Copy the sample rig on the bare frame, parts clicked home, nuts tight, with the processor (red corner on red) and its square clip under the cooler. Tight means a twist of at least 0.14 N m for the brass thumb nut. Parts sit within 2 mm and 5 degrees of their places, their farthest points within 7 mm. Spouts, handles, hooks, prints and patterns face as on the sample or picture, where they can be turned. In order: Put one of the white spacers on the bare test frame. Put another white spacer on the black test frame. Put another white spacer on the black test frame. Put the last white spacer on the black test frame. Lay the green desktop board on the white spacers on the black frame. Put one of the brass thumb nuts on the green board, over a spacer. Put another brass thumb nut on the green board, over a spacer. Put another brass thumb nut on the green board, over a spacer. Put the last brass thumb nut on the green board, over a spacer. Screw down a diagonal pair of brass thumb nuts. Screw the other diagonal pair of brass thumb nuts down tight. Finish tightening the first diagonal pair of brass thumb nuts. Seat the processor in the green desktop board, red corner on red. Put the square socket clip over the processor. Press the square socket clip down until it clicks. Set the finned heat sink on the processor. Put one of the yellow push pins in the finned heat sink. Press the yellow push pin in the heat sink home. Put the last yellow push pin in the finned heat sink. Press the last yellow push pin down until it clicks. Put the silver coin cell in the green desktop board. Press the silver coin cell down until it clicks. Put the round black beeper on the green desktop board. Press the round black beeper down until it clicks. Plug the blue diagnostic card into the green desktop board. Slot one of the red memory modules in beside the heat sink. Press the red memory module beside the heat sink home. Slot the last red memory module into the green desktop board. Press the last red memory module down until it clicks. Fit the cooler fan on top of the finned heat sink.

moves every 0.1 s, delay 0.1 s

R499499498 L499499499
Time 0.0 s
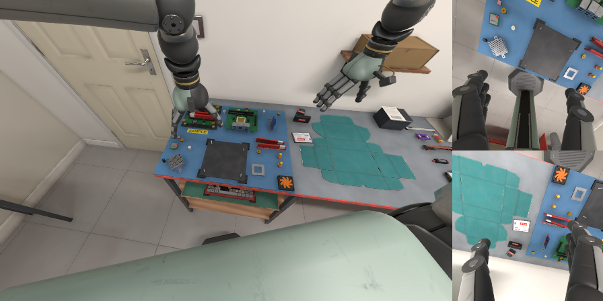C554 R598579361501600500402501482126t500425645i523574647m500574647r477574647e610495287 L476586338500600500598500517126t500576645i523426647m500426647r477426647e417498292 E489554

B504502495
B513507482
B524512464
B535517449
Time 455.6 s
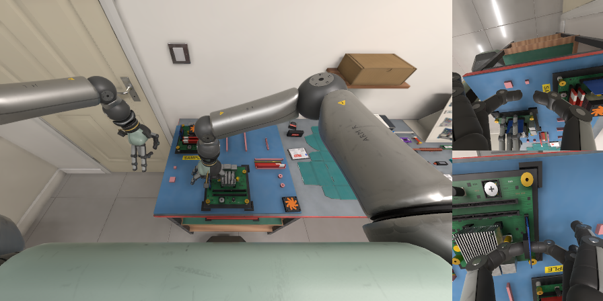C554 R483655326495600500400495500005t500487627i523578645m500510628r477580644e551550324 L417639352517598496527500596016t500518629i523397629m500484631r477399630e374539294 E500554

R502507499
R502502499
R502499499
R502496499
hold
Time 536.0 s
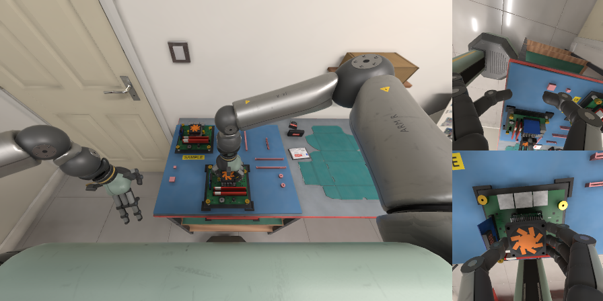C554 R503645325502600501600498499058t500461645i523537647m500537647r477537647e567541323 L417638304517598504483499599046t500533629i523397629m500469631r477398629e354549252 E500554

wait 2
R502502500
R504505502
R503507501
R501507500
R501504499
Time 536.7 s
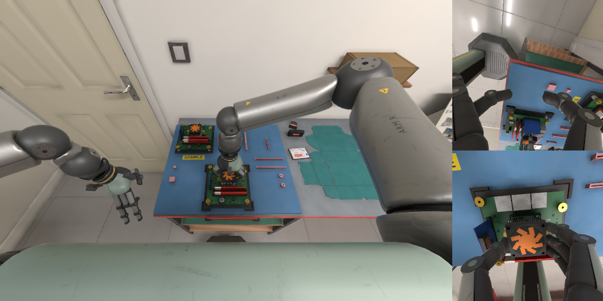C554 R503648326502600500600498499058t500461645i523537647m500537647r477537647e567542323 L417638304517598504483499599046t500533629i523397629m500469631r477398629e354549252 E500554

R501501499501501500500
hold
hold
hold
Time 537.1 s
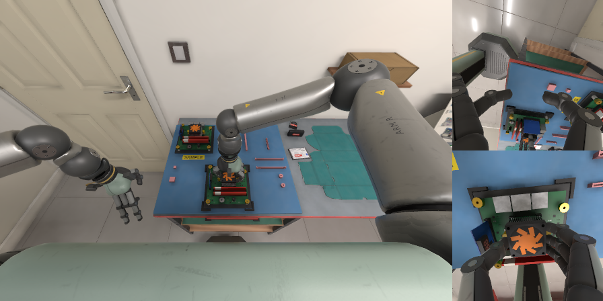C554 R503649326502600501600498499058t500461645i523537647m500537647r477537647e567543323 L417638304517598504483499599046t500533629i523397629m500469631r477398629e354549252 E500554

R501502499500500499500t500523494i500488498m500489498r500487498
R501506499500500498500t500534490i500482497m500483497r500481497
R501508499t500535489i500481496m500482497r500481496
R501510499500500499500i500480496m500481497r500480496
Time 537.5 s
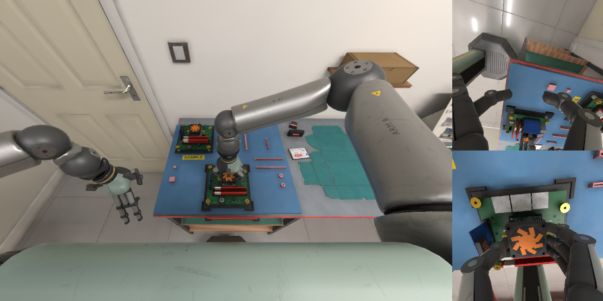C554 R503650326503600501600497499057t500462645i523537646m500537646r477537646e565544323 L417638304517598504483499599046t500533629i523397629m500469631r477398629e354549252 E500554

R502513499
R502515499
R502515499
hold
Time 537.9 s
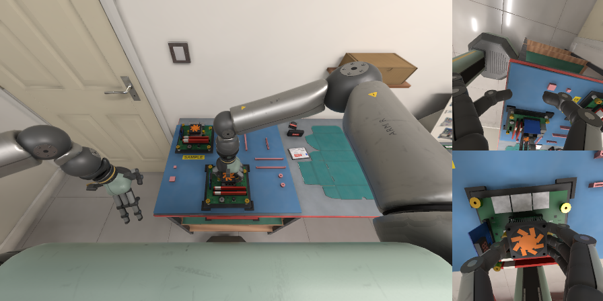C554 R503651327504600502600496499057t500463644i523537646m500537646r477537646e564545324 L417638305517598505483498599046t500533629i523397629m500469631r477398629e354549253 E500554

hold
R503509499
R503504499
R503501499
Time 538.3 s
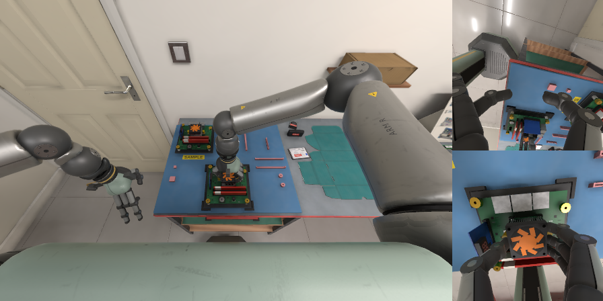C554 R503650327504600501600496499057t500463644i523537646m500537646r477537646e564545324 L417638305517598504483499599046t500533629i523397629m500469631r477398629e354549253 E500554

R503497499
R502497499
R502497499
hold
hold
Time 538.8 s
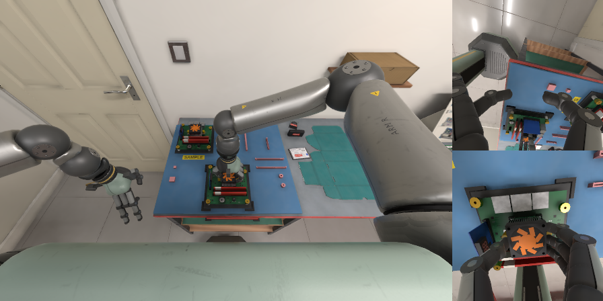C554 R503650326504600501600496499057t500462644i523536646m500536647r477537646e565544323 L417638304517598504483499599046t500533629i523397629m500469631r477398629e354549252 E500554

R502498499t500518497i500490499m500491499r500490499
R502499499t500501500i500500501m500500501r500500501
Rt500499500i500501500m500501500r500501500
hold
Rt500500499i500501499m500501499r500501499
R501498499
R501493499t500497500i500505500m500505500r500505500
R501487499t500493500i500508500m500508500r500508500
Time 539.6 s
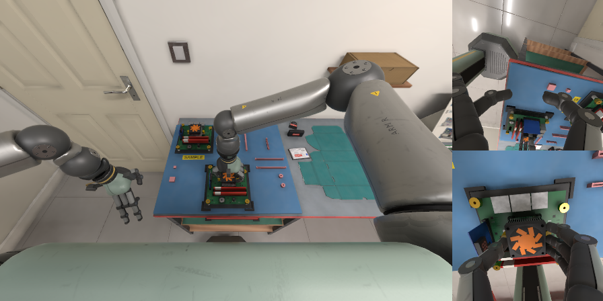C554 R503650326504600501600496499062t500458644i523538646m500538647r477538646e565544323 L417638304517598504483499599046t500533629i523397629m500469631r477398629e354549252 E500554

R501480499t500489500i500509500m500509500r500509500
R501476499t500492501e500478498
R501480499t500496501e496475497
R501486499e496481497
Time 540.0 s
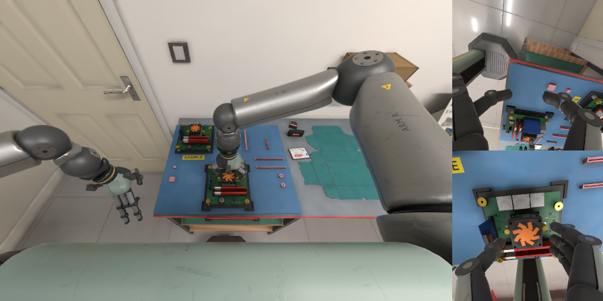C554 R503643326504600501600496499078t500450644i523546646m500546647r477547646e566538322 L417638304517598504483499599046t500533629i523397629m500469631r477398629e354549252 E500554

Rt500501500
hold
R501499499
hold
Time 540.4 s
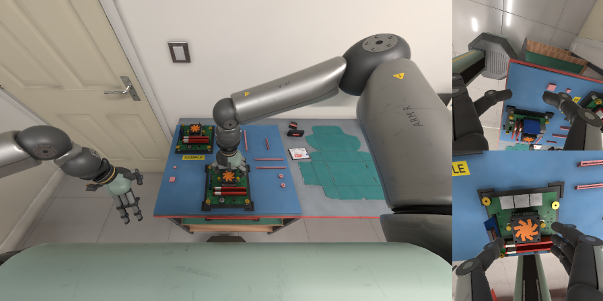C554 R503639326504600501600496499080t500450645i523548646m500548646r477548646e565533322 L417638304517598504483499599046t500533629i523397629m500469631r477398629e354549252 E500554

hold
hold
R506500499499505500500
R513500499498512500500
R525500500498523501500
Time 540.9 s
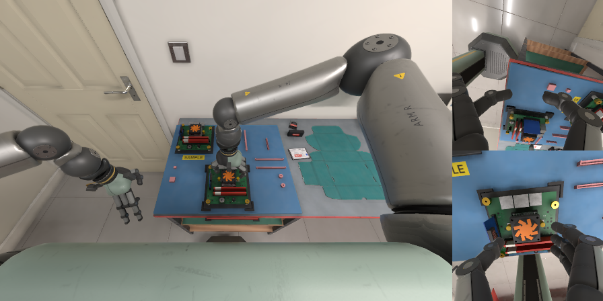C554 R504639326504600500600496496080t500450645i523548646m500548646r477548646e566533322 L417638304517598504483499599046t500533629i523397629m500469631r477398629e354549252 E500554

R535499501497533502500
R542499501496540503500
R545500500496542504500
R547500500496545504500e559509478
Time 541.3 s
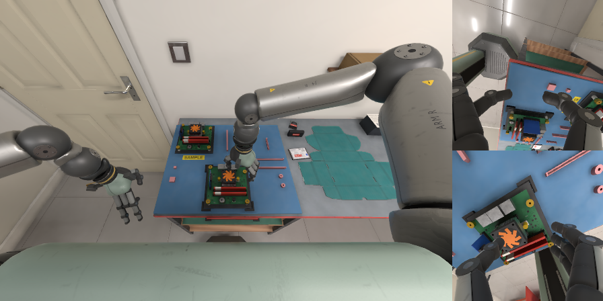C554 R517639326500600495588498453080t500450645i523548646m500548646r477548646e583536319 L417638304517598504483499599046t500533629i523397629m500469631r477398629e354549252 E500554

R547500500497545504500e559508472
R544500500498543505500e554508468
R544500500499543505500e553510463
R538499500500536504500
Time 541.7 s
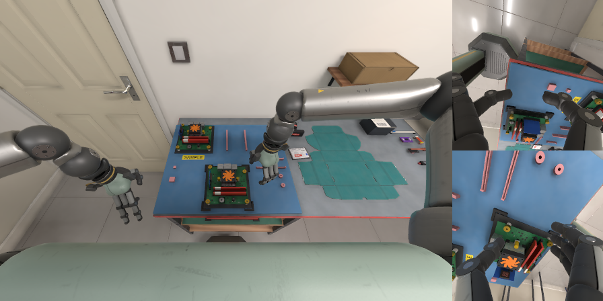C554 R536639326489599494540499408080t500450645i523548646m500548646r477548646e608540307 L417638304517598504483499599046t500533629i523397629m500469631r477398629e354549252 E500554

R530500499500527503500
R521499499500515502500
R513500499
R506500500500501500500
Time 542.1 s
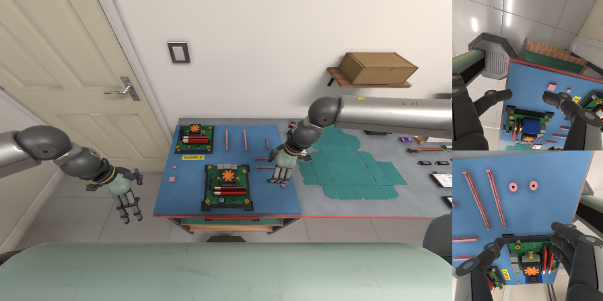C554 R549639326482598500500500400080t500450645i523548646m500548646r477548646e622544294 L417638304517598504483499599046t500533629i523397629m500469631r477398629e353549252 E500554

hold
hold
hold
hold
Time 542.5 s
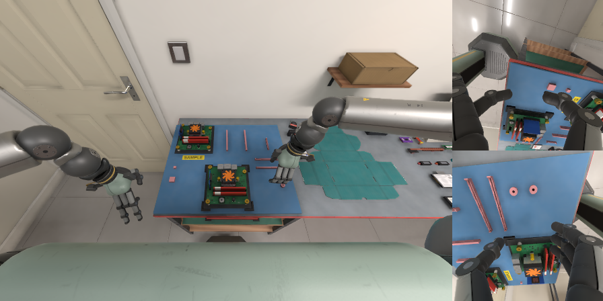C554 R551639326482598500499500400080t500450645i523548646m500548646r477548646e624544292 L417638304517598504483499599046t500533629i523397629m500469631r477398629e354549252 E500554

hold
hold
hold
hold
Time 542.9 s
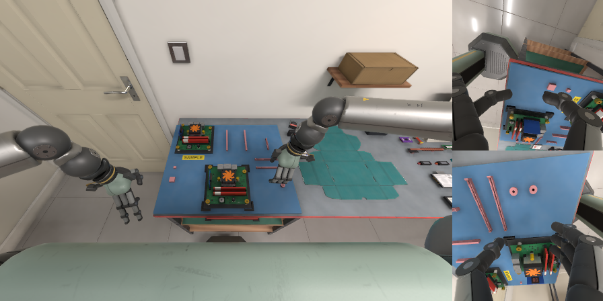C554 R551639326482598500499500400080t500450645i523548646m500548646r477548646e624544293 L417638304517598504483499599046t500533629i523397629m500469631r477398629e354549252 E500554

hold
hold
hold
hold
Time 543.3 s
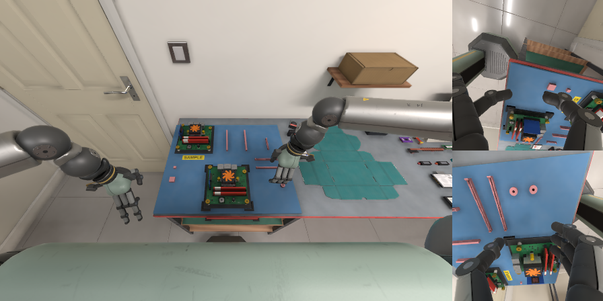C554 R551639326482598500499500400080t500450645i523548646m500548646r477548646e624544293 L417638304517598504483499599046t500533629i523397629m500469631r477398629e354549252 E500554

done
